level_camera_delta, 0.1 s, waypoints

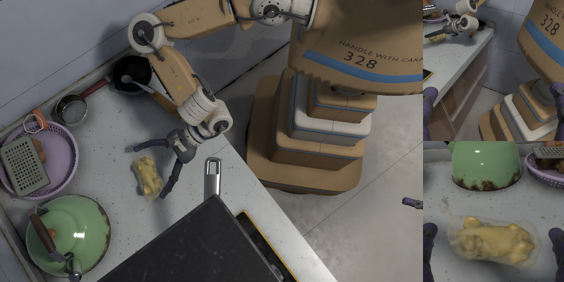R -177 1031 190, -75 45 -49, -52 7 85, 126, tips 0 -74 146, 0 74 147. L 430 803 144, -72 45 53, 52 -15 84, 126, tips 0 75 146, 0 -74 147. Camera 1091, -1 97 25, 100 2 0

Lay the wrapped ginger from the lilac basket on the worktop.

R505482497501500499499t500502500i500500500 L500500500500500500500
